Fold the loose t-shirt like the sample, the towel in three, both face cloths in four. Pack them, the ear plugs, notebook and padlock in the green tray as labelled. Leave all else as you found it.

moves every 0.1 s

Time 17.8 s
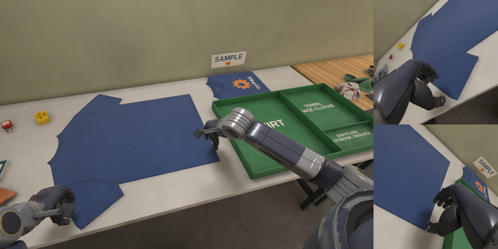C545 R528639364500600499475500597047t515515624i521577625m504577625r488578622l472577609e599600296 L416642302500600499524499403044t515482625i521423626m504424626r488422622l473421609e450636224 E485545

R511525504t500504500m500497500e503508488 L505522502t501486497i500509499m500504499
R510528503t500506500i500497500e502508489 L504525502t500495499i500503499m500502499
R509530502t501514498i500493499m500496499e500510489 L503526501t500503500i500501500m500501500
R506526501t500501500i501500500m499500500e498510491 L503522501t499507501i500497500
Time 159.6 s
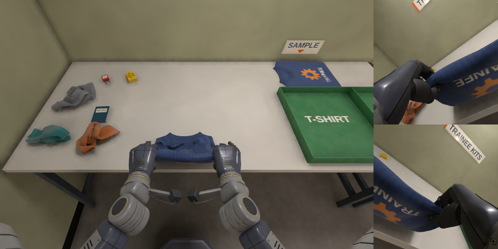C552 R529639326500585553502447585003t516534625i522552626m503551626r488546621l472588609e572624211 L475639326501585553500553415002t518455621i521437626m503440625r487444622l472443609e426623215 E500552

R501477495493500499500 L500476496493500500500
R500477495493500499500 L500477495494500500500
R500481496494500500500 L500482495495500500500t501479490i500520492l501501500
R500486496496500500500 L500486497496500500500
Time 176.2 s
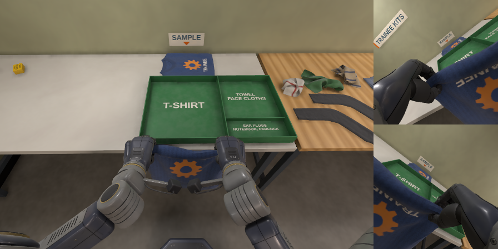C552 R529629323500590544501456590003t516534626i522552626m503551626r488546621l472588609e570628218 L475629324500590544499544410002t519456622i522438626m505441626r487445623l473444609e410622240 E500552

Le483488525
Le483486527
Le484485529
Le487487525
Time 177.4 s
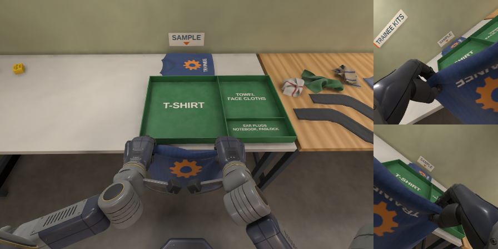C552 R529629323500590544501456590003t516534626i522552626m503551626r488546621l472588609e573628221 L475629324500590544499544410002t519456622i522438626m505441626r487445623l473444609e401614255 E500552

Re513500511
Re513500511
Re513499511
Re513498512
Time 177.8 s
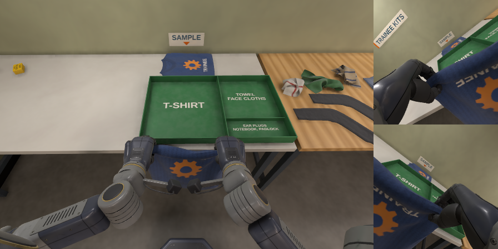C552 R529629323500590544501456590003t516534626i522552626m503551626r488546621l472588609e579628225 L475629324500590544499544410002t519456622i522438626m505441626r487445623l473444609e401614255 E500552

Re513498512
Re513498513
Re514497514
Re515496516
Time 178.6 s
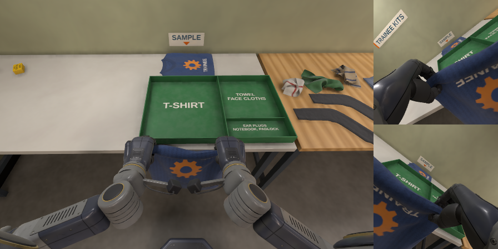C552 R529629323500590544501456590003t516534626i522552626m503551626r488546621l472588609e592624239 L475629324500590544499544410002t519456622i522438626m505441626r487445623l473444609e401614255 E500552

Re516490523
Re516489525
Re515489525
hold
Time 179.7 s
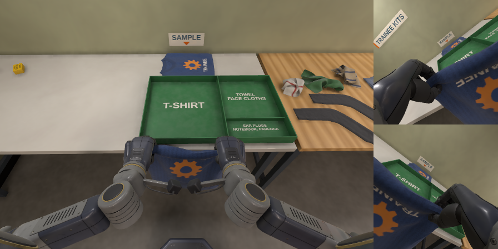C552 R529629323500590544501456590003t516534626i522552626m503551626r488546621l472588609e599619250 L475629323500590544499544410002t519456622i522438626m505441626r487445623l473444609e401614255 E500552

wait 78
B501500500
B506500500
B514500500
B522500500
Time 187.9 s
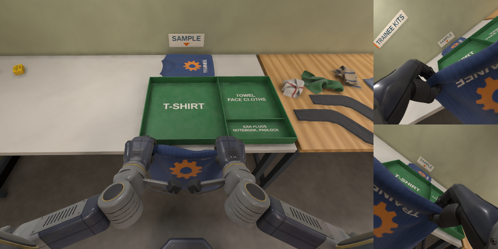C552 R529629324500590544501456590003t516534626i522552626m503551626r488546621l472588609e599619252 L475629324500590544499544410002t519456622i522438626m505441626r487445623l473444609e401615256 E500552

B530500500
B538500500
B545500501
B550501501
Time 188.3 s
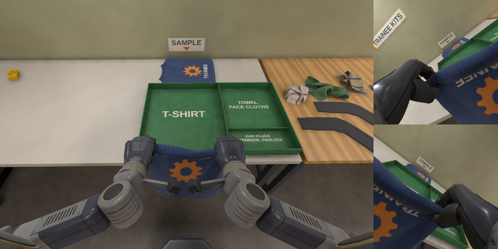C552 R529629323500590544501456590003t516534626i522552626m503551626r488546621l472588609e599619251 L475629324500590544499544410002t519456622i522438626m505441626r487445623l473444609e401614256 E500552

B554501500
B557501500
B559501501
B559501501
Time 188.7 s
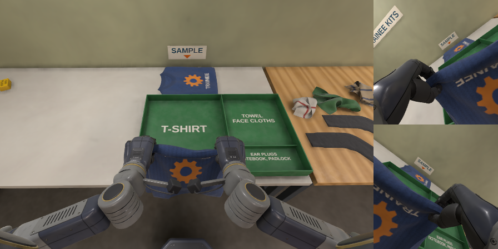C552 R529629323500590544501456590003t516534626i522552626m503551626r488546621l472588609e599619251 L475629324500590544499544410002t519456622i522438626m505441626r487445623l473444609e401614255 E500552

B559500500
B557500500
B554501501
B549501501
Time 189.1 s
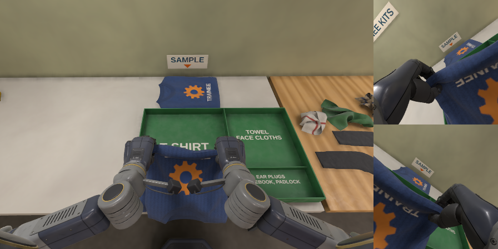C552 R529629323500590544501456590003t516534625i522552626m503551626r488546621l472588609e599619250 L475629323500590544499544410002t519456622i522438626m505441626r487445623l473444609e401614254 E500552

B544500500
B537500500
B530501500
B522501500
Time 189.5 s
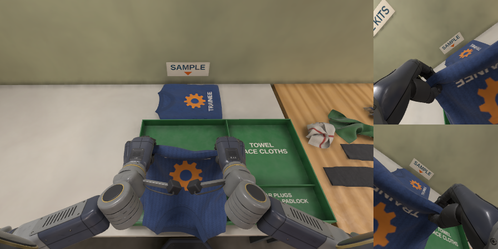C552 R529629322500590544501456590003t516534626i522552626m503551626r488546621l472588609e599619249 L475629323500590544499544410002t519456622i522438626m505441626r487445623l473444609e401614254 E500552

B514500500
hold
hold
hold
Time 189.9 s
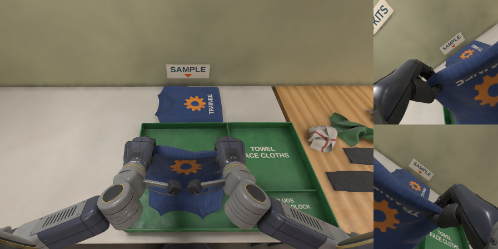C552 R529629322500590544501456590003t516534626i522552626m503551626r488546621l472588609e599619250 L475629323500590544499544410002t519456622i522438626m505441626r487445623l473444609e401614254 E500552

hold
hold
hold
hold
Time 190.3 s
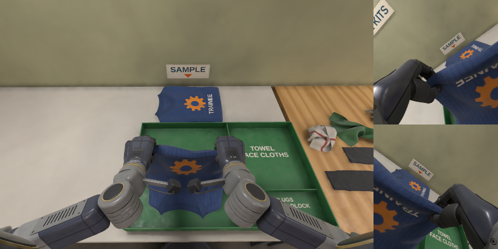C552 R529629323500590544501456590003t516534625i522552626m503551626r488546621l472588609e599619250 L475629324500590544499544410002t519456622i522438626m505441626r487445623l473444609e401614255 E500552

hold
hold
hold
hold
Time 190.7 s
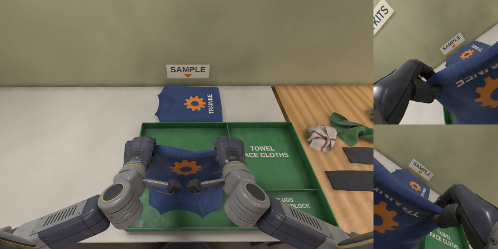C552 R529629323500590544501456590003t516534626i522552626m503551626r488546621l472588609e599619250 L475629323500590544499544410002t519456622i522438626m505441626r487445623l473444609e401614255 E500552

R500500500 L500500500
hold
hold
hold
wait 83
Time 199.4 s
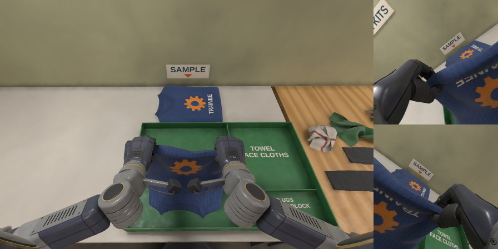C552 R529629323500590544501456590003t516534625i522552626m503551626r488546621l472588609e599619250 L475629324500590544499544410002t519456622i522438626m505441626r487445623l473444609e401614255 E500552

R500502502499500500500 L500502502499500500500e503503497
R500505507498500500500e492507493 L500504507498500500500e507507493
R500507511497500500500e485512487 L500507511497500500500e513512490
R500509514496500500500e480514486 L500510514497500500500e517515488
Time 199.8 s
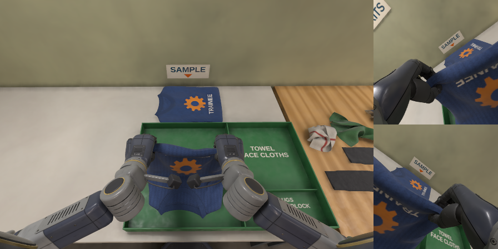C552 R529631326501591541501459591003t516534626i522552626m503551626r488546621l472588609e595622248 L475631327500591541499541409002t519456622i522438626m505441626r487445623l473444609e404617252 E500552

R500511516496500500500e477514487 L500511516497500500500e520516488
R500511516496500500500e475514488 L500510516496500500500e523516489
R500511515496499500500e472513488 L500511515496500499500e525516490
R500511515496499500500e469513489 L500511515496500499500e528515490
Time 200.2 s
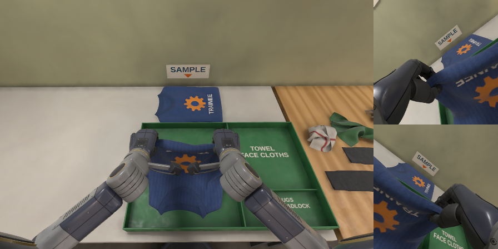C552 R529637333500594535500465594003t516534626i522552626m503551626r488546621l472588609e584628242 L475637334500594535499535406002t519456622i522438626m505441626r487445623l473444609e414624247 E500552

R500511515497500500500e465512490 L500511515496500500500e531515491
R500511515497500500500e461510491 L500511515497500500500e535514491
R501512515496500500500e458509493 L500511515497499500500e540513491
R500512514496500500500e456506495 L500512515496499500500e548512491
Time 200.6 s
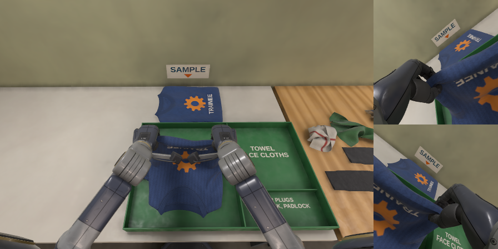C552 R529642340500596529500471596003t516534626i522552626m503551626r488546621l472588609e567633239 L475642341500596529500529404002t519456622i522438626m505441626r487445623l473444609e430631243 E500552

R500512514496500500500 L500513514496500500500e560510489
R500512515496500500500 L500513513496500500500e570505489
R500512514497500500500 L500512514497500500500l500501500e565499496
R501513514497500500500 L500511515497500500500e546496506
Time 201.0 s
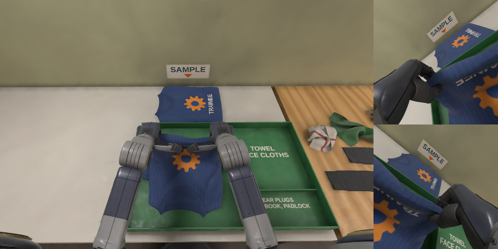C552 R529648347500597523500477597003t516534626i522552626m503551626r488546621l472588609e548633239 L475648347501597523500523403002t519456622i522438626m505441626r487445623l473444609e458633239 E500552

R501514514496500500500 L500512514497500501500e523497513
R499513514496500500500e484497514 L500513514497500501500e506499515
R499512513497500500500m502490495e499500516 L500514514497500500500e500500516
R501514513497500500500e502500516 L500514513497500499500e500500516
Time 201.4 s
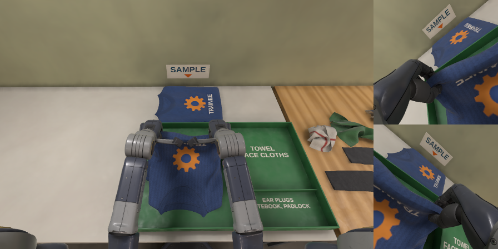C552 R529654353500599517500483599003t516534626i522552626m504551626r488546621l472588609e540632245 L476654354500598517499517402002t519456622i522438626m505441626r487445623l473445609e464632245 E500552

R500514513497500500500e500499516 L501513513497500500500e501499516
R500514512497500500500e499498516 L501514513497499500500e501498516
R500514512497500500500e499498515 L500514512497499500500e502498515
R499514512497501500500e498498516 L500514511497500500500e502498515
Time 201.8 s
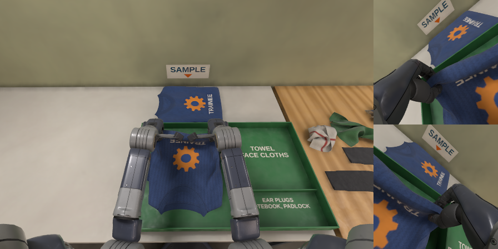C552 R529661359500599512500488599003t516534626i522552626m506551626r488546621l472588609e540631252 L476661359500599512500512401002t519456622i522438626m505441626r487445623l473445609e465632252 E500552

R499514512497501500500e498497516 L501514512497500500500e502498516
R499514512497500500500e498497516 L500515512497499500500e502497516
R500515511496500500500e498496516 L500515512497500500500e502497516
R500515511496500500500e498496516 L500516511496500500500e502496516
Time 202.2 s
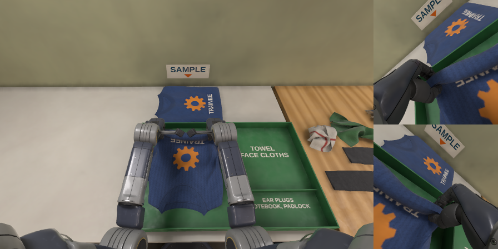C552 R529668365500600506501494600003t516534626i522552626m506551626r488546621l472588609e539630259 L476668365500600507500507400002t519456622i522438626m505441626r487445623l473445609e466630259 E500552

R500516511497500500500e499496516 L500515510496500500500e501496516
R500515510497500500500e499496515 L500514510497500500500e501496516
R500512508497500500500e499496513 L500512508498500500500e501496513
R500509505e499496510 L500509505498500500500e500497510
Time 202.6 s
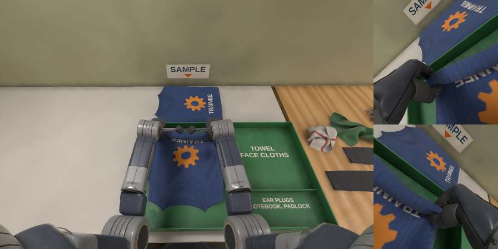C552 R529674369500600501500499600003t516534626i522552626m506551626r488546621l472588609e539628265 L476674369500600501500501400002t519456622i522438626m505441626r487445623l473445609e466629265 E500552

Re500498505 L500505502
hold
hold
hold
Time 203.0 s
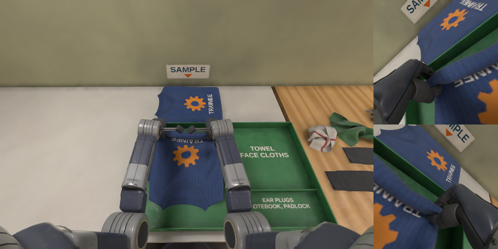C552 R529675370500600501501499600003t516534626i522552626m506551626r488546621l472588609e539628266 L476676370499600500500500400002t519456622i522438626m505441626r487445623l473445609e466628267 E500552

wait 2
Rt503534485i497482492m499491495r500499500l500498501 Lt500480490i498519493l500499500
R500500500t501523492i498491496m499496497r500504500l500487502 L500499499t498492497i498512496m500504498r501498499l499496500
Rt499505498i499504499m499506499r500509501l500479501 L500499499501500500500t497505501i498504498m499500499r501495499l500493500
Rt499503499i500504499m500505499r500506501l501477499 L500499500t496512502i499500499m499497499r500492499l500493500
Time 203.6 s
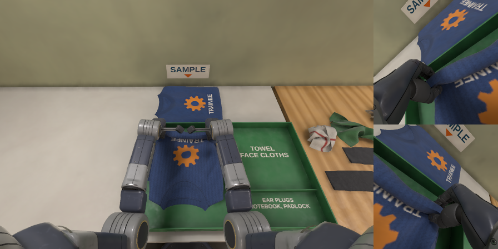C552 R529676370500600501501499600005t516535625i521555627m504554626r488550621l472575611e539628266 L476676370499600501500501400004t518458622i521438626m504440626r488443622l472441609e466628266 E500552

R500499500t499494499i500513499m500511499r500515500l501491498 Lt496514502i500498499m499495500r500492500l500492500
Rt500498499i500505498m500505499r500509500l500495499 Lt497512501i500497500r500495500
Rt500490499i500509498m500510499r500509500l500506499 Lt499508500i500495500m500495500r500495500l500494500
R500498499t500495500i500502500m500504500r500505500l500504500 L500498499501500500500t500503500r500496500l500496500
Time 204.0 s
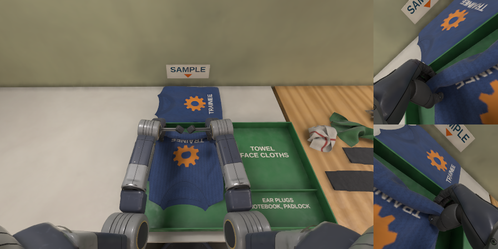C552 R529676370500600501501499600018t515531624i521564624m504564625r488562621l472565610e539628266 L476676370499600501500501400023t514473624i521435625m503435625r488435621l472433609e466628266 E500552

Rt500492500i500506501m500507500r500508500l500508500 L500498500t501503500i500495500m501495500r500494500l500494500
R500499500i500504501m500504501r500507500l500506500 Lt501503500i500496500m500496500r500495500
R500499500501500500500t500494500i500506500m500506500r500507500l500507500 Lt500505500i500494500m500494500r500494500l500494500
Rm500504500 L500498499
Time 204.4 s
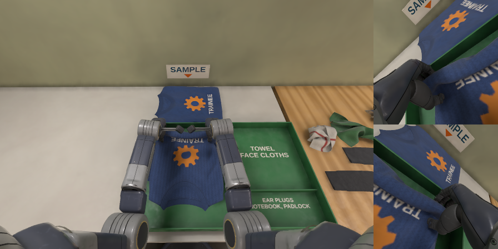C552 R529675371500600501501499600033t515523624i521571625m504571625r488571621l472574609e539628266 L476675371499600502500502400033t515477624i521429625m504429625r487428621l472427609e466628266 E500552

Rr500503500 L500498499r500498500
R500499499
hold
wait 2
R501498502502501500500 L499498502503499499500
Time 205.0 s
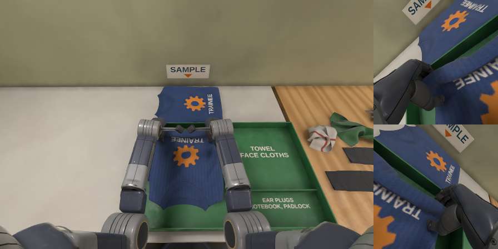C552 R529675371500600501501499600038t515521624i521573625m504574625r488574621l472576610e539628266 L476675371499600502500502400038t515479624i521427625m504426625r487426622l472424609e466628266 E500552

R501496506504502501500 L498497506505498499500
R501492508507503501500 L497493509506497499500
R501487510508505500500 L498488510507495500500
R500482508508507499500 L499482508508493500500
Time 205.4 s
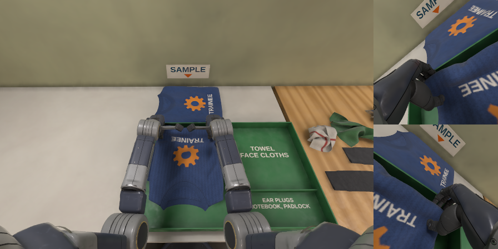C552 R530672375500599510505490599038t515521624i521573625m504574625r488574621l472576610e539628266 L475672375500599510505510401038t515479624i521427625m504426625r487426622l472424609e466628266 E500552

R500477506507508499500 L501477506508492500500
R500476502506507499500 L500475502506493501500
R500476500506505499500 L499476499505495501500
R501477498505505499500 L498477498505496502500
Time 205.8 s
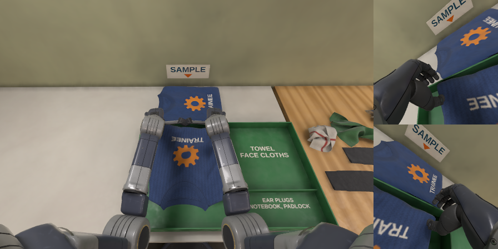C552 R530662377503598520515480597038t515521624i521573625m504574625r488574621l472576610e538628264 L475662377498598520515520403038t515479624i521427625m504426625r487426622l472424609e467629264 E500552

R502477497505504499500 L498478497505496502500
R503477496505504499500 L497478496505496501500e504501495
R504478495505504499500 L496478494505496501500
R505477494505504498500 L495477493505495502500
